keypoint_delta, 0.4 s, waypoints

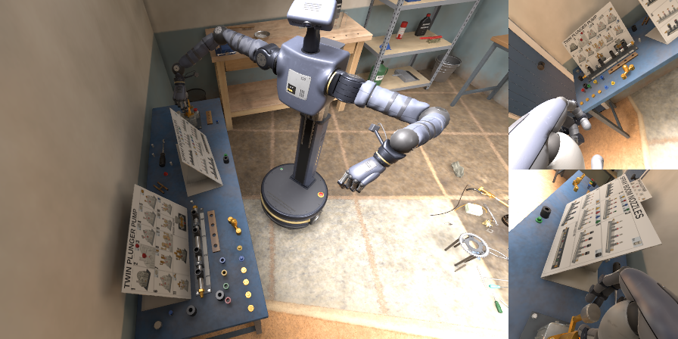R -448 897 1234, 0 100 0, 1 0 -100, 31, tips 15 24 124, 24 69 125, 7 70 126, -10 40 65, -21 39 59. L 317 706 495, 0 100 0, 95 0 32, 23, tips 17 -21 106, 16 -73 108, 6 -44 74, -10 -40 66, -21 -39 60. Base. Camera 1860, -3 77 63, 100 4 0

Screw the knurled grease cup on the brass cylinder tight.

R499500500483500501518500498t500500500i500500500m500500500r500500500l500501499 L500500500504500501496500498t500500500i500500500m500500500r500500500l500500500 B500500500
